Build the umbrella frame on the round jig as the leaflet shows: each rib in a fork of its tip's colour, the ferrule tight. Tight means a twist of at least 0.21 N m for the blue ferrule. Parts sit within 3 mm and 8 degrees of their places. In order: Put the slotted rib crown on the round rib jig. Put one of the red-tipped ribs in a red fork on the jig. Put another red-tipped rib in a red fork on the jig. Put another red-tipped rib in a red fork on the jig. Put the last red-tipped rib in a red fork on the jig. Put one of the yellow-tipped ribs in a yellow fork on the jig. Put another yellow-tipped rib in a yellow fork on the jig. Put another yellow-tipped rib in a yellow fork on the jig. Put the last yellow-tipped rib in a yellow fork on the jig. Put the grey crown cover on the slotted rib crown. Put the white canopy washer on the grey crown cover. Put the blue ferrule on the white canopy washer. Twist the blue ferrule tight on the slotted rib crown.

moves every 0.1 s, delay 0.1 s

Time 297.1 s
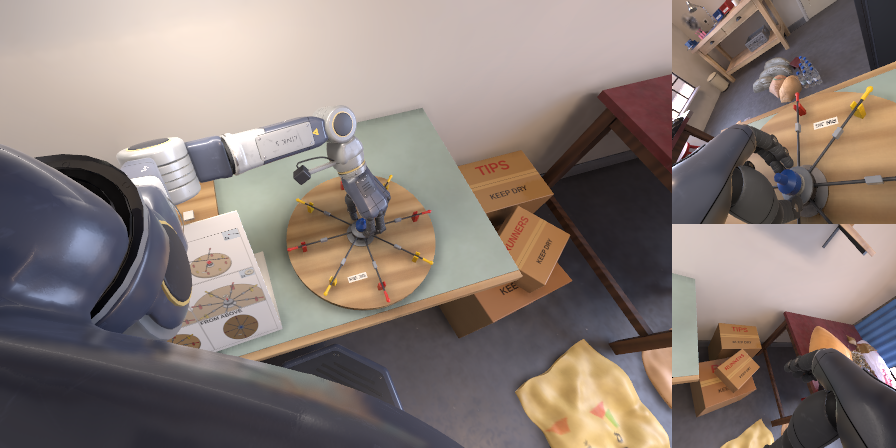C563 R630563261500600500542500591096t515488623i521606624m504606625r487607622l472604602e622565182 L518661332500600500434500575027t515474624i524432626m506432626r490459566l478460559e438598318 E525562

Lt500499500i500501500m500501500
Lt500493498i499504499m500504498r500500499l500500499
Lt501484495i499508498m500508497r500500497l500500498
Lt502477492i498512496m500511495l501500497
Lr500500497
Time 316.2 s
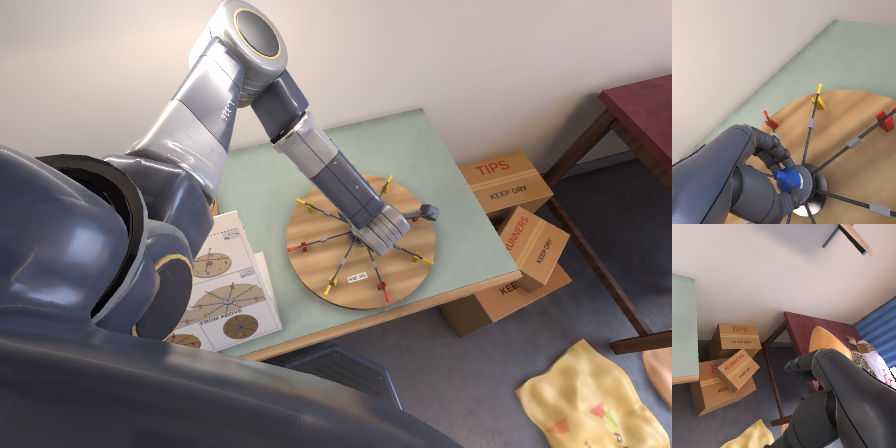C563 R630563261500600500542500591096t515488623i521606624m504606625r487607622l472604602e622565182 L519662331500600500522500402021t520470623i524434625m505434625r490457556l478458551e474562335 E525562

L499500500t499504500i500496500m500496500
Le497504500
Lt499504500i499500500r500501501l500501501
L498499500500497500500t498503500i499500500m501499500r500500503l500500503
L499498500500486500500t497503501r500501504l501502505
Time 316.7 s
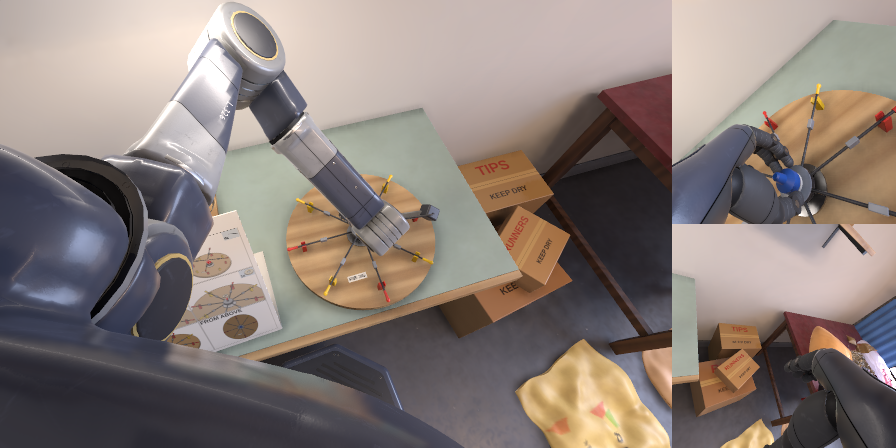C563 R630563261500600500542500591096t515488623i521606624m504606625r487607622l472604602e622565182 L519662331500600500522500402029t519474623i524430625m505430625r490457556l478458551e473563335 E525562

L500497500500473500500i500499501r500501503l500501503
L500498500500462500500t498502501m500499501r500503504l501502504
L499499500500458500500r500502504l501501504
L499500499500461500500l501501503
L498500500500469500500r500500502l500500502
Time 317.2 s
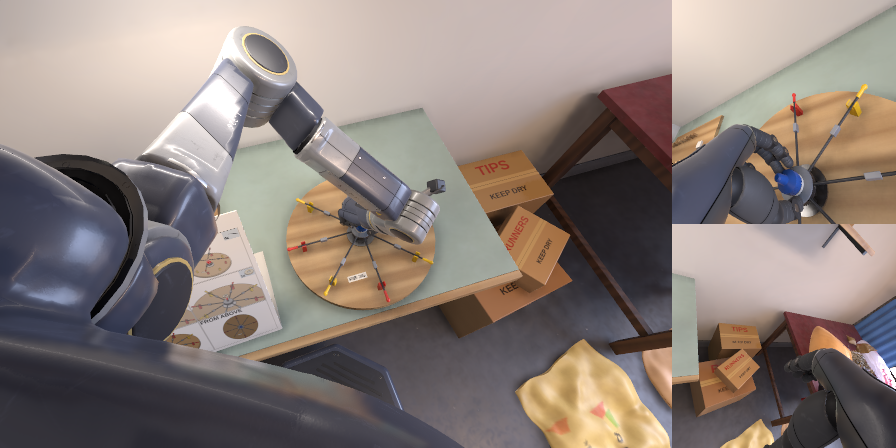C563 R630563261500600500542500591096t515488623i521606624m504606625r487607622l472604602e622565182 L519661331500600500574500432034t515478625i524429626m506429626r490460563l479461558e477572333 E525562

L498500500500483500500r500500502l500500501
hold
L499499499
hold
Lt500494500i500506500m500506500
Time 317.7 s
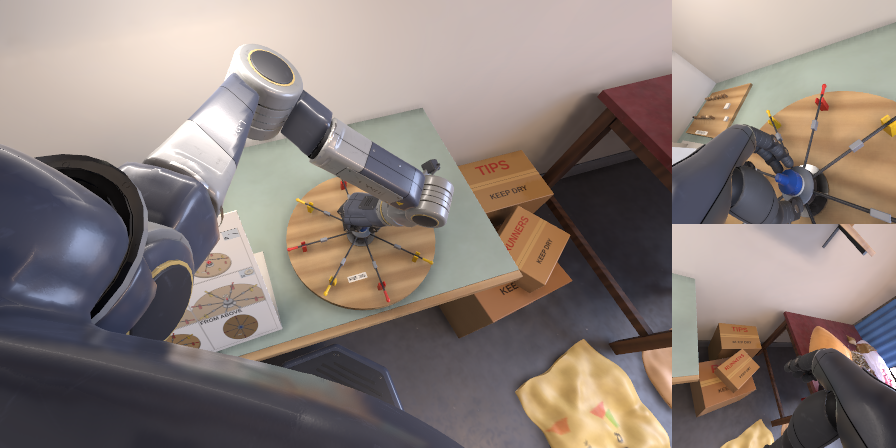C563 R630562261500600500542500591096t515488623i521606624m504606625r487607622l472604602e622565182 L519662331500600500587500450034t515478625i524429626m506429626r490460566l478461560e478574332 E525562

hold
Lt500494500i500507500m500506500
Lt500495500i500503500m500506500
Lt500494499i499505499m500503499
Lt501482494i498510497m500508496r500499498l500499498
